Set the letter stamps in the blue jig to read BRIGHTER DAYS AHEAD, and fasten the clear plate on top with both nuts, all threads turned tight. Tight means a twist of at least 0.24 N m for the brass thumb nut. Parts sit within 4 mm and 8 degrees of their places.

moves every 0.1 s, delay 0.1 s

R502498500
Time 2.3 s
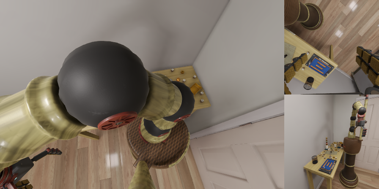C564 R399645234499600500438499421132e490534269

R504499504
R506499511500501500500
R510499523500505500500
R515499535500510500500
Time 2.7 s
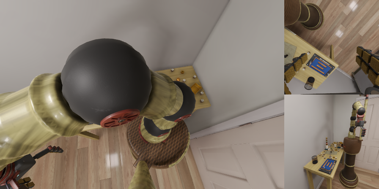C564 R401645239500600500436499423132e492533271

R519500543500515500500
R520500545500518501500
R520500544501519500500
R520501542501520500500
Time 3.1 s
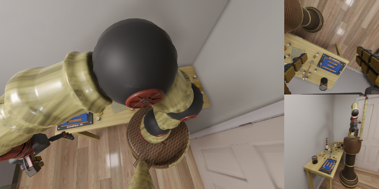C564 R408646256499600499420498440132e501531276

R520502542501520500500
R521502542501520500500
R523501543501519499500
R524501543501519499500
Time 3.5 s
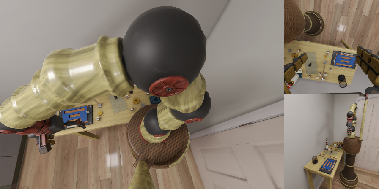C564 R416647273499600499406498465132e510530279

R524501543501519500500
R524502542502520500500
R525501541502520499500
R526502540501520499500
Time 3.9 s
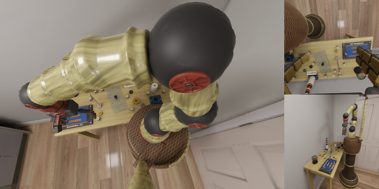C564 R425648290499600499400499493132e517530279

R526502540501519500500
R527502541501519500500
R528502540502520499500
R528503540502520499500
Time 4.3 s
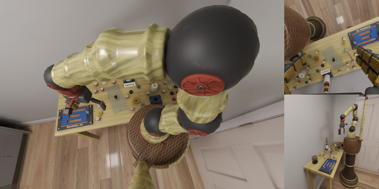C564 R435650306499600499402499521132e522530278

R528503539501519499500
R529503539501519499500
R530503538501519499500
R531503538502520499500
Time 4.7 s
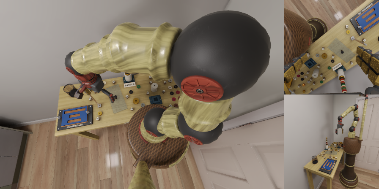C564 R444652320499600499410499544132e524531276

R532503537502520499500
R532503537501519499500
R532504536501519499500
R533504536501520499500
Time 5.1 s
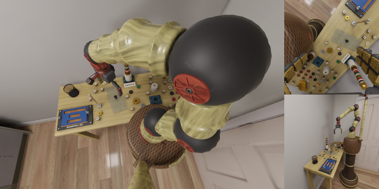C564 R458654337499600499428500570132e522531275

R533504536501520499500
R534504535501519499500
R535504534502519499500
R535504534502520499500
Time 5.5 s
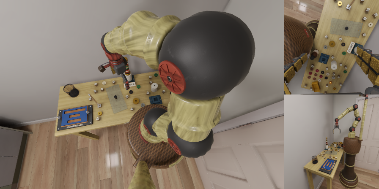C565 R470656349499600499447500585132e520531276

R535504533501520499500
R535505532501519499500
R534505530501516499500
R531504527501513499500
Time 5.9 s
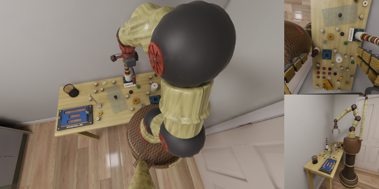C565 R485658364499600500476500597132e516531283

R525502521501508499500
R518501514
R510500507501501499500
hold
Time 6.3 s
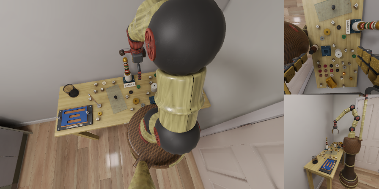C565 R492660370499600500483500599132e515531286

hold
hold
hold
R501498499
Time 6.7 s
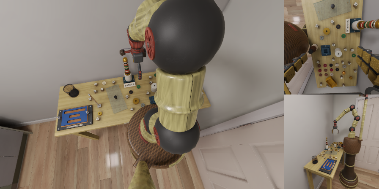C565 R493660371500600501483499599132e515531287

R501497498
hold
hold
hold
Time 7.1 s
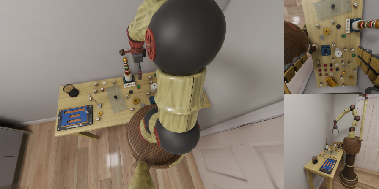C565 R493659370500600501483499599132e515531287

R501497499500500500460
R502492499500500500460
R506485499500500500460
R520478498
R535476497
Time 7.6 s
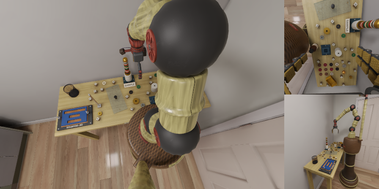C565 R494655370500600501483499599131e517531283

R547485495500500500460
R553497494500499499460
R554511494500499499460
R552521494500499499460
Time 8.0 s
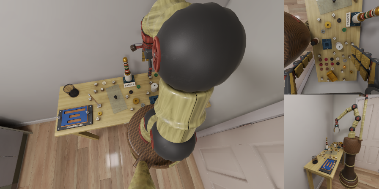C565 R510651369499600501483499598105e517530279

R551527494499499499460
R550528494499499499460
R550528494500499499460
R550528493501499498460
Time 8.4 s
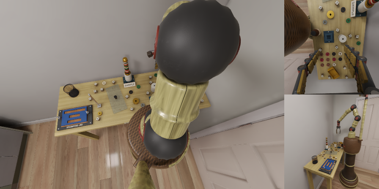C565 R533662367498600500481499598064e519532285

R550529492
R550529492500499499500
R550529492
R549528493500499498500
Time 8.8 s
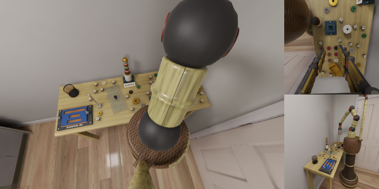C565 R554674365498600501480499598028e525535296

R549529493500499498500
R549528493
R549529492500499499500
R549528492
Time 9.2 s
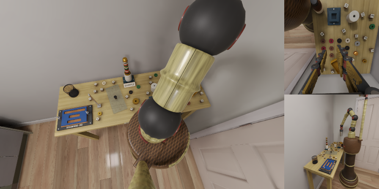C565 R573686362499600500479499598028e536540306

R549528492500498499500
R548529493
R548530493
R547530493501499498500
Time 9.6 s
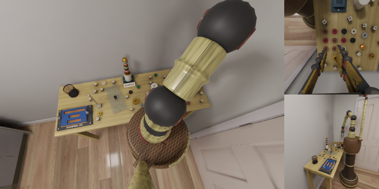C565 R593698360498600500478499597028e551548313

R546531494
R545533494500499499500
R544536494500499499500
R542537495
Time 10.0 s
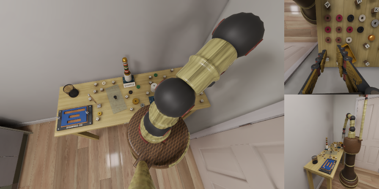C565 R610709358499600501477499597028e563557317

R539539495500499498500
R537540496
R535543496500499499500
R532543497
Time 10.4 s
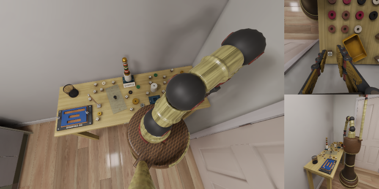C565 R628727356499600500475499597028e581575322

R523540498
R514535499
R505525499
R500516499
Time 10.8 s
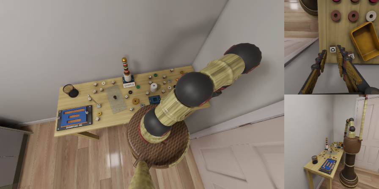C565 R637744355499600500475499597028e589588324

R498506500
hold
hold
hold
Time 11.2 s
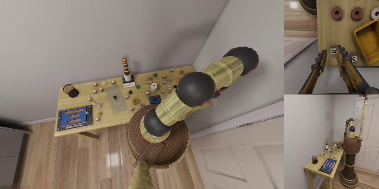C565 R637747355500600501475499597028e590589325

hold
hold
R498498501
R497498501
hold
